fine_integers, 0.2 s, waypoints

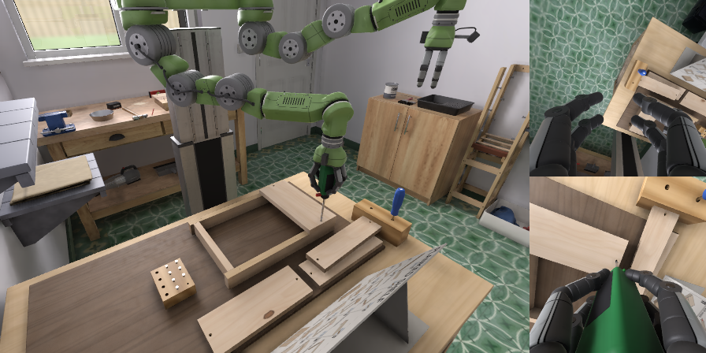R 568 133 219, 1 -1 -100, 92 38 0, 19, tips 20 -17 144, 18 18 145, -18 16 145, -18 -18 145. L 628 464 516, 0 0 -100, 42 -91 0, 42, tips 18 29 147, 18 -29 147, -18 -29 146, -18 28 146. Base. Camera 1061 -436 700, -71 48 -52, 56 83 -1
56838,13268,21910,17435,26013,-57,1855,2007,-1676,14442,1842,1779,14524,-1842,1645,14520,-1842,-1752,14542,62841,46385,51619,30668,6752,56,4154,1847,2884,14688,1842,-2870,14655,-1842,-2885,14645,-1842,2846,14635,0,0,0

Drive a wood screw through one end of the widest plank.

56643,13122,19945,17557,25956,-52,382,1865,1965,12078,1842,-3400,10347,-1842,-3409,10342,-1442,3486,10347,63080,46453,51502,30680,6754,24,4184,1847,2892,14687,1842,-2921,14652,-1842,-2896,14640,-1842,2858,14630,0,9,3
